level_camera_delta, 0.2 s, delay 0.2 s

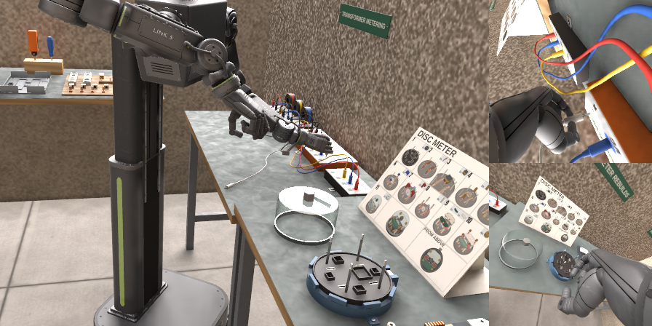R 38 379 991, 0 100 0, 98 0 -19, 12, tips 14 22 91, 14 57 92, 5 37 62, -8 34 55, -18 33 50. L 381 657 1671, 73 38 57, -64 7 77, 1, tips 13 -28 90, 16 -46 92, 5 -38 53, -8 -36 47, -18 -35 43. Base. Camera 731, 3 40 91, 100 -8 0

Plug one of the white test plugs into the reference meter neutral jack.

R500500500500500500499t500499500i501500500m500500500r500500500l500500500 L501504498500500500499t503487494i502512493m500500500r500500500l501501501 B500500500
